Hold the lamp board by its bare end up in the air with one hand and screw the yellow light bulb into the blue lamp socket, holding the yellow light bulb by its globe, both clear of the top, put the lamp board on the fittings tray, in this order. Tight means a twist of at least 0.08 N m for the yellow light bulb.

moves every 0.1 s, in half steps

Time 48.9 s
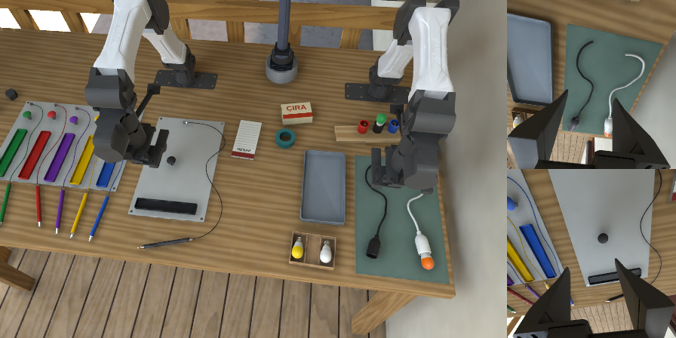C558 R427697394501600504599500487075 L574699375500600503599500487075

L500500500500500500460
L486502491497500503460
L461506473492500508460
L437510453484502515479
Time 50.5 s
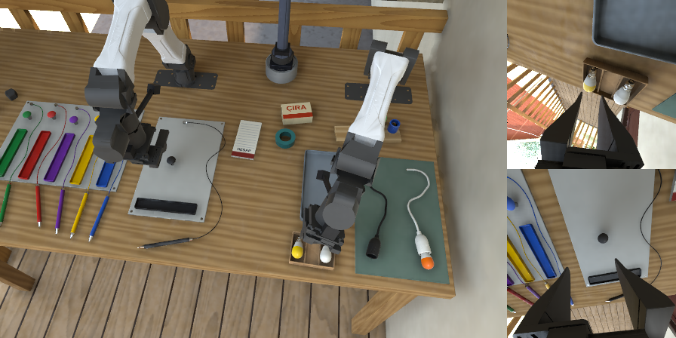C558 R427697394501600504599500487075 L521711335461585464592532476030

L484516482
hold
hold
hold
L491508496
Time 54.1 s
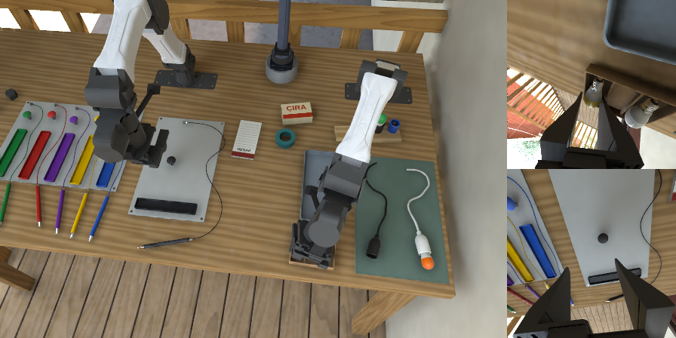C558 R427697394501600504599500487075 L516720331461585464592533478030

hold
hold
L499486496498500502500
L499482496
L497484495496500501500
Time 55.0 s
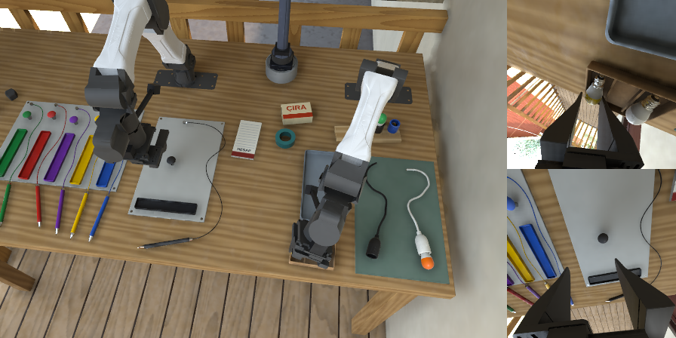C558 R427697394501600504599500487075 L516719331461584464592533478028

L500492498500500502496
L498490500498500500497
hold
L503492497498500502497
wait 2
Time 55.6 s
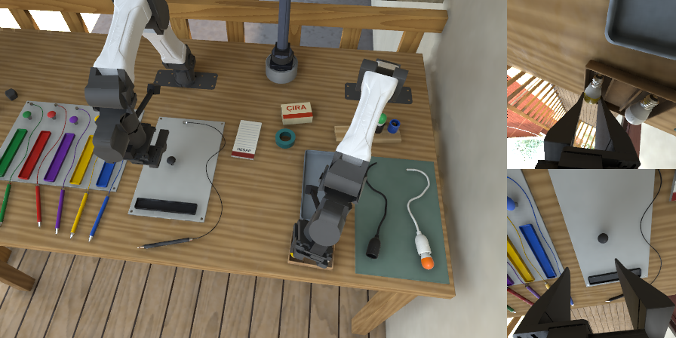C558 R427697394501600504599500487075 L516719331460584464592533478025

hold
R531500507495488497493 L498470498
R567500513492474492500 L500446498
R600498518486462489500 L506420501492498500500
R620498521483456486500 L513408513482498500500
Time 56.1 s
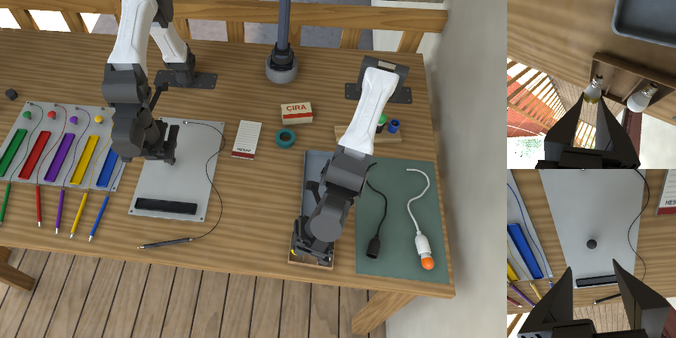C558 R437697395505600499600495501068 L515712331461584463592533477025

R632498525481450484500 L537394529468496497500
R635498530481448484500 L555390547456494496500
R637500530481446484500 L568394564450494495500
R638500533481448484500 L573402576448494495500
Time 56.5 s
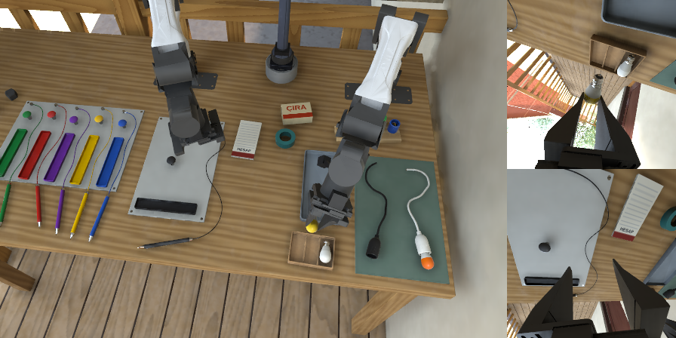C558 R462697400517598490593487534068 L525692338464572441593525473025

R643500532481446484500 L572406580446492494500
R642500534481446484500 L572408580446492492500
R640502533479446483500 L573410578446492492500
R638502533479446483500 L573410578444492492500
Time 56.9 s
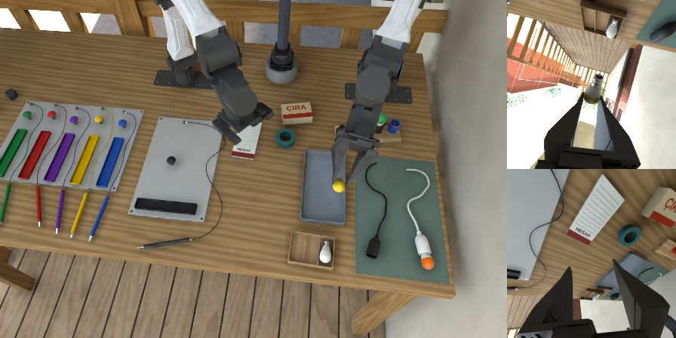C558 R489698405532594487574484565068 L538673352469546417595512471025

R638502533481446484500 L574412580444492492500
R638502535481446484500 L572412580446492492500
R640504533481446484500 L569416575450494493500
R641504531481446484500 L561424569454494494500
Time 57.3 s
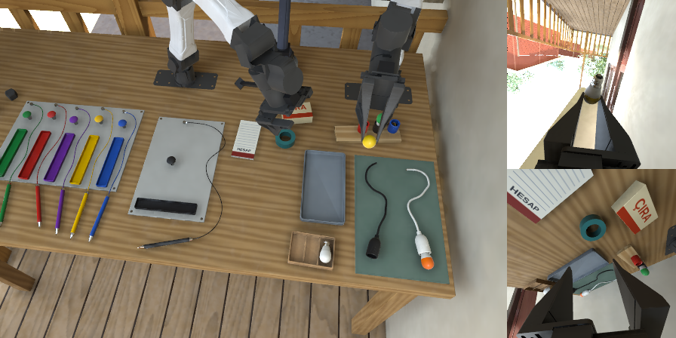C558 R514698411546588488546488588068 L552656366475515404597498474025

R641516531481448484500 L549436556462494496500
R634530532483450484500 L542452542470496495500
R616550530485456486500 L525470526482498498500
R593562523488464489500 L514488511
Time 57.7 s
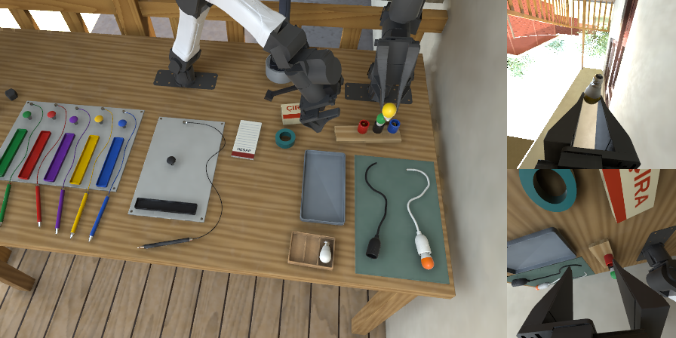C558 R539703417557582495515495599068 L559646374477496403597491478025

R570562518490472492500
R553552512493480492500
R531534509497488495500
hold
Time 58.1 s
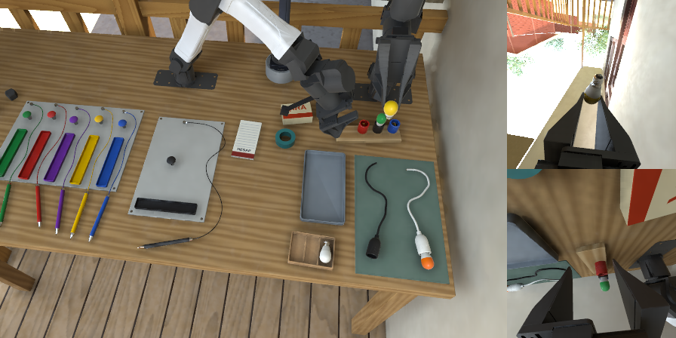C558 R549712419562578499502500600068 L559645375477495403597491478025

R503510505
hold
R501510504
R507516504502496502500
R513524505
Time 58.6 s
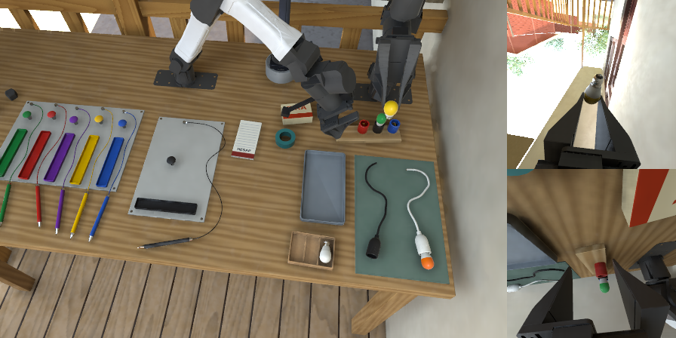C558 R550713419562579499501500600068 L559646375477495403597491478025

R518528504502494500500
R518526502
R520524500
R518524500
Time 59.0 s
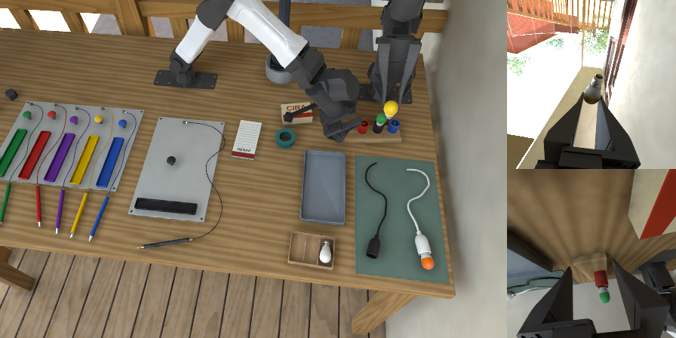C558 R552718419561579501499499600068 L559646375477495403597491478025

R516524502
R512520501500498500500
hold
R504512501
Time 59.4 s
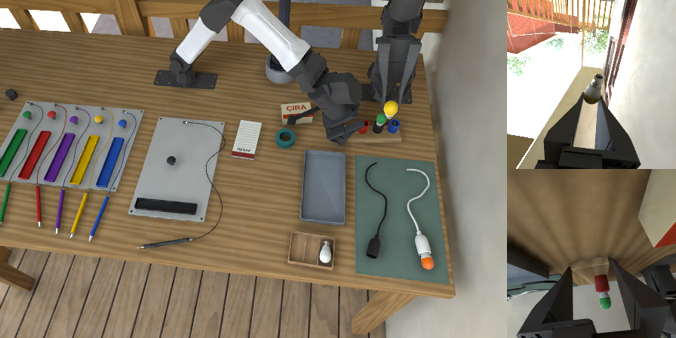C558 R554721419562579501498499600068 L559646375477495403597491478025

hold
hold
R503510503502498500460
R502510502502498500460
R503510507502498500460
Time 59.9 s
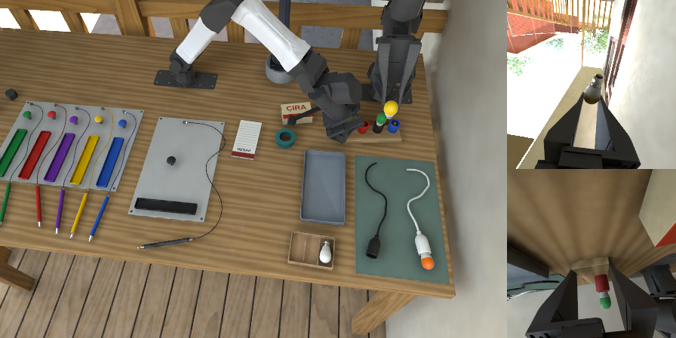C558 R554721419562579502498499600053 L559646375477495403597491478025

R503512507502498500490
R502512502502500500490
R503512507502498500490
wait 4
R497464493499498494500
R490420481499498487500
R467392464502496484500
R452380438502496480500
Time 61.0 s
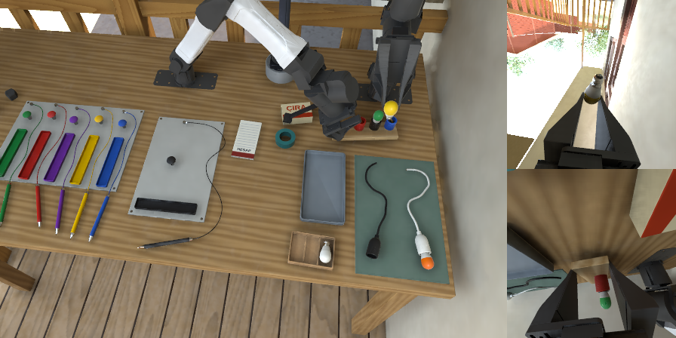C558 R549715417562578504497496600053 L559646375477495403597491478025

R439388415503496476500
R433402405503496476500 L502502500
R425418403507494477500 L491510504498504498500
R422422407509494479500 L479520510498508500500
